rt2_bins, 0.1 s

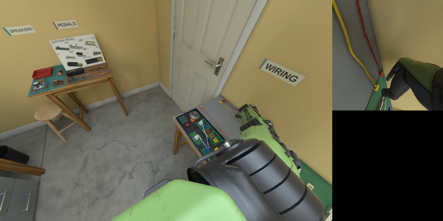R 90 -750 44, -80 10 -59, -14 -99 2, 14, tips 15 27 124, 15 67 126, 7 44 74, -10 40 66. Base. Head -29 52. Camera 116 -37 700, 55 -30 -78, -48 -88 0

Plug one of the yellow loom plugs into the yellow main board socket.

0 128 129 128 129 129 126 220 128 128 128 128 128 128 128 128 128 128 128 128 128 128 128 128 128
